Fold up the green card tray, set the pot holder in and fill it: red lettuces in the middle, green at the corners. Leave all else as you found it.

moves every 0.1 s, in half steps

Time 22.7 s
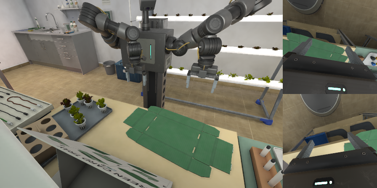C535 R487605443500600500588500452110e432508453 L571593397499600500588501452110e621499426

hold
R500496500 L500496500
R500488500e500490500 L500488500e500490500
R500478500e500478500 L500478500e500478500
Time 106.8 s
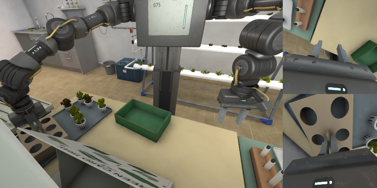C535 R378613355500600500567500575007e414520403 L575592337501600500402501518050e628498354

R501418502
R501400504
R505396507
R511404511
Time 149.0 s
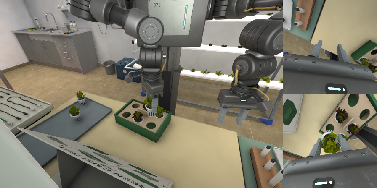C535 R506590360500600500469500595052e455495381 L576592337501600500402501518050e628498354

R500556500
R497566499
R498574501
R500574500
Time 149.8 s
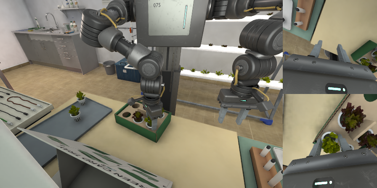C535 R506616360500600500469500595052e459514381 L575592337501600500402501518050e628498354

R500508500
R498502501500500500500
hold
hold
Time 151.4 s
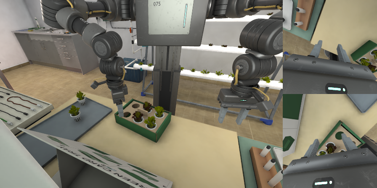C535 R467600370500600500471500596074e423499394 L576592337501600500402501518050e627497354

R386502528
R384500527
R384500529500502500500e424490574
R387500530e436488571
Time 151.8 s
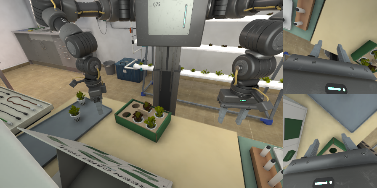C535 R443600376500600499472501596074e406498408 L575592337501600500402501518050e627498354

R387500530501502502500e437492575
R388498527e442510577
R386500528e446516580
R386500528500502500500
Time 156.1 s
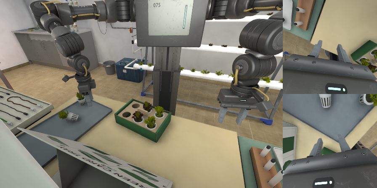C535 R431602391500600500478500598050e392503427 L575592337501600500402501518050e627498354

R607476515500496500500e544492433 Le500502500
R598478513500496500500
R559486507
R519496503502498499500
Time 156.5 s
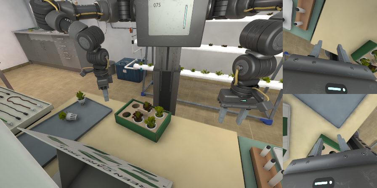C535 R450597394499600500476500597047e400502415 L576592337501600500402501518050e628498354

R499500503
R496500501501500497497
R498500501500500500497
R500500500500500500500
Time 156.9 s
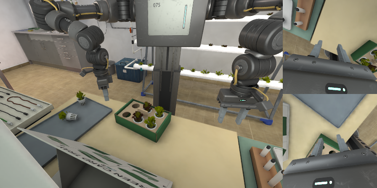C535 R450597394500600500475500597044e400502415 L575592337501600500402501518050e628498354

R500500500500500500536
R480500497501504493500
R452502498501506487500
R424502498502510478500
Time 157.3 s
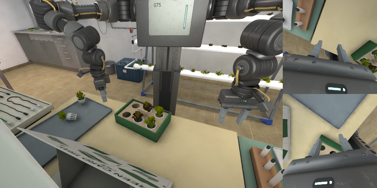C535 R446597393504600501477500597064e396502421 L576592337501600500402501518050e628498354

R408502496502512473500
R401502494501512471500
R403502494501512471500
R403502494503512471500
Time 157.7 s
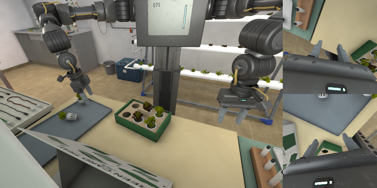C535 R426598393525597502486502599080e385505442 L575592337501600500402501518050e628498354

R403504494503512471500e488504535
R401510494501512471500e495504515
R403514494502512473500
R405518493502512473500
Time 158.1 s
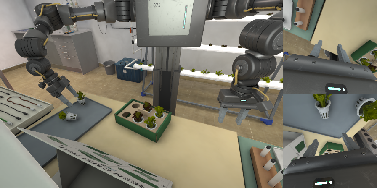C535 R405600391545589500495502600080e384506445 L575592337501600500402501518050e628498354

R409522493504512473500
R420522493504512477500
R435518494501510482500
R457510496
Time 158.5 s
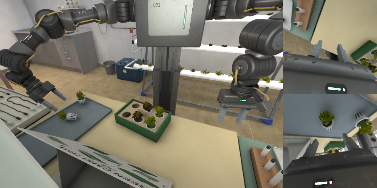C535 R388604390560580498504500600080e391514430 L575592337501600500402501518050e628498354

R481502497499502496500
R495500498
R498500501
hold
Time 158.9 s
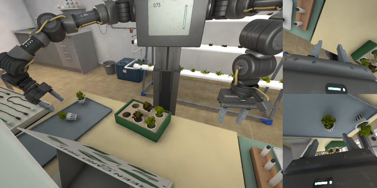C535 R385604390562579497504501600080e393517427 L575592337501600500402501518050e628498354

hold
hold
hold
R508516503502500510497
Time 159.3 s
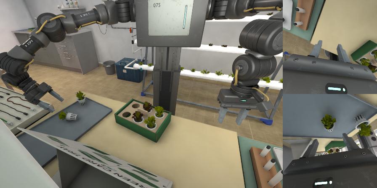C535 R385604390561579497504501600080e393516427 L575592337501600500402501518050e628498354

R516534502504500520500
R522546502504502531500
R526552500501502536497
R523556497499502530500
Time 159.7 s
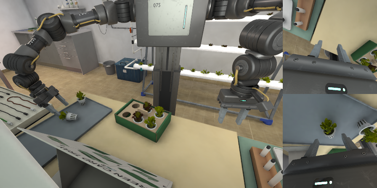C535 R390614390545589499505499600074e388517437 L575592337501600500402501518050e628498354

R518560497499500518500
R513556499501500508500
R508542499
R504524500
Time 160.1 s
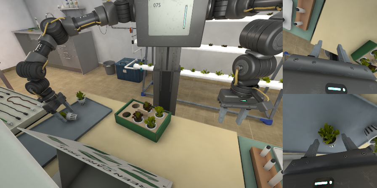C535 R393625390537593499505499600074e389522437 L575592337501600500402501518050e628498354

hold
hold
R500498500498500501497
hold
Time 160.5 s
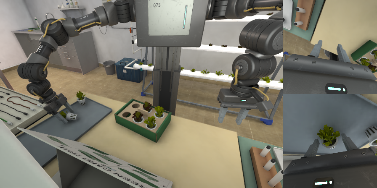C535 R393626390537593498505500600074e389523437 L575592337501600500402501518050e628498354

R500500500
R500500500500500500497
hold
R501500502500500500497
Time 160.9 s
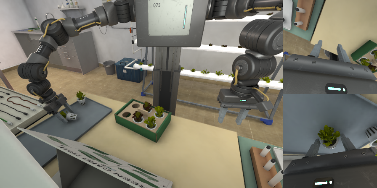C535 R393626390537593498505500600068e389523437 L575592337501600500402501518050e628498354

hold
R500500500500500500497
hold
R502498499500500500497
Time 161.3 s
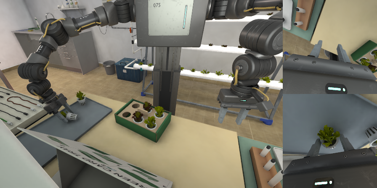C535 R393626390537593498505500600062e389523437 L575592337501600500402501518050e628498354

hold
R500500500500500500497
R500500500
R500500500500500500497
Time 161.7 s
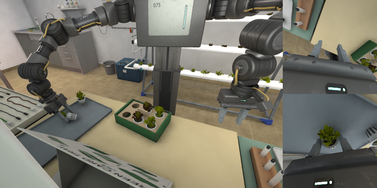C535 R393626390537593498505500600056e389523437 L575592337501600500402501518050e628498354

hold
R500500500500500500497
hold
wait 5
R498486501501500508500
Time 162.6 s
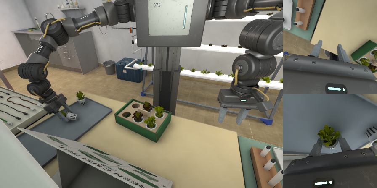C535 R393626390537593498505500600052e389523437 L575592337501600500402501518050e628498354

R496474501501500519500
R496472500502500532500e488462518
R498478501502500538500
R502488499503500540500
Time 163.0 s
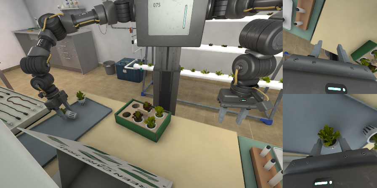C535 R392621390518598500505500600052e387516440 L575592337501600500402501518050e628498354

R502496499503500540500
R502498499501500540500
R502498499501500540500
R502496499503500540500
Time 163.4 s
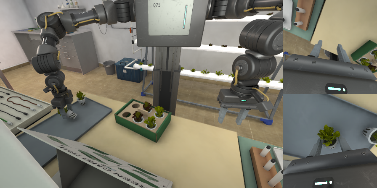C535 R393620390488599501506500600052e388515437 L575592337501600500402501518050e628498354

R503496501503500540500
R504496500503498540500
R504496500503498540500e536510438
R503494501503500540500
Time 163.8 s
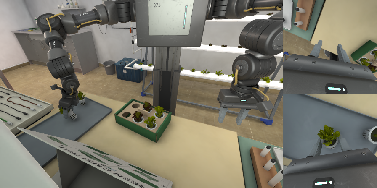C535 R393619390461592503505499600052e393517426 L575592337501600500402501518050e628498354

R504494500502500542500e556512419
R506494500504500542500e571510409
R506490498503500540500e583508406
R506490500503500540500e595510408
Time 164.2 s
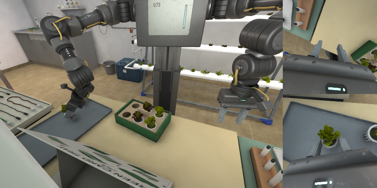C535 R394618390436577504505499600052e407519409 L575592337501600500402501518050e628498354

R504490500503500540500e610512409
R504490499501500534500e603510424
R502494499500502522500e566508456
R500498500501502508500
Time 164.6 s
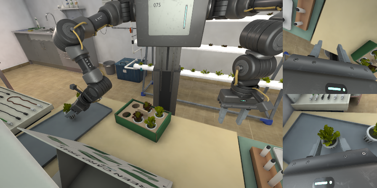C535 R395616389420560504505500600052e426521394 L576592337501600500402501518050e628498354

R498502501
hold
hold
hold
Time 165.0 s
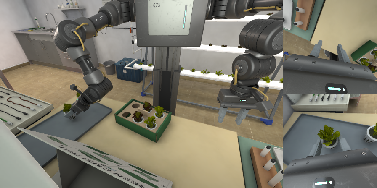C535 R395617389420559505505499600052e427522394 L575592337501600500402501518050e628498354

hold
hold
R501508502501500502500
R501514502
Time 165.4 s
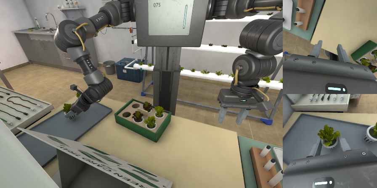C535 R395617389419559505506499600052e427523394 L575592337501600500402501518050e628498354

R501514502
R503510501500500500526
R503506501
hold
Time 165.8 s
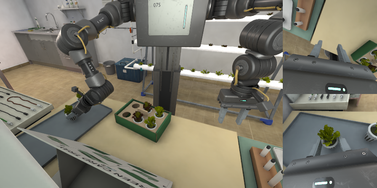C535 R395620390419559505506499600056e428525394 L575592337501600500402501518050e628498354

R500500500
hold
hold
hold
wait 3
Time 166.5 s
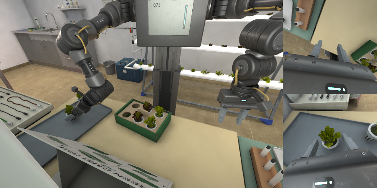C535 R395620390419559505506499600078e428525394 L575592337501600500402501518050e628498354

R500498500503490490500
R500494500507482480500
R500492500512474471500
R501492502516468464500e403446565
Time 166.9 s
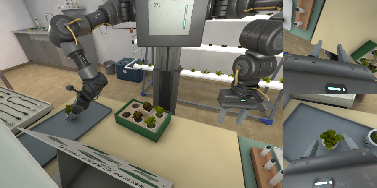C535 R395619389429570498490493599078e420518397 L575592337501600500402501518050e628498354

R503490501514466460500e384454594
R503488501514464460497e389464609
R502492499514464460500e405478613
R503494501516464459500e421492614
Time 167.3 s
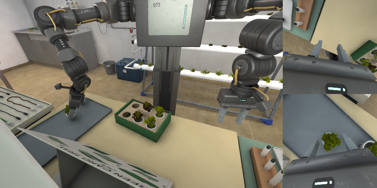C535 R396617390454588492463489592075e398510418 L575592337501600500402501518050e628498354

R504496499516464459500e435502606
R502498499514464460500e455506587
R501502502516464459500
R503502501515466462500
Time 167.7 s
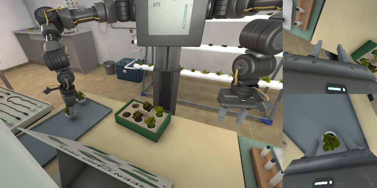C535 R396617390483598495438493578075e388510435 L575592337501600500402501518050e628498354

R503500501513470467500
R503498501509476475500
R502498499507486484500
R502500499503494492500
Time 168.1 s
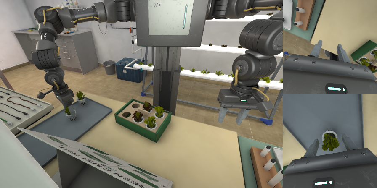C535 R397616389499600500426500568075e387509438 L575592337501600500402501518050e627498354

hold
hold
hold
R501512502500500500497
R501522502
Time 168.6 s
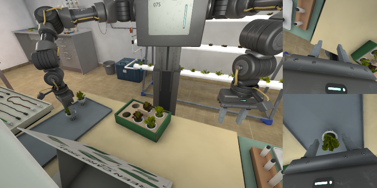C535 R397617390500600500426500568072e387510437 L575592337501600500402501518050e627498354

R501518502500500500497
hold
R500500500498500501497
hold
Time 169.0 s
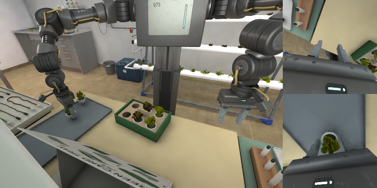C535 R397620390500600499426500568066e387511437 L575592337501600500402501518050e627498354

R500498500500500500497
hold
R500500500500500500497
hold
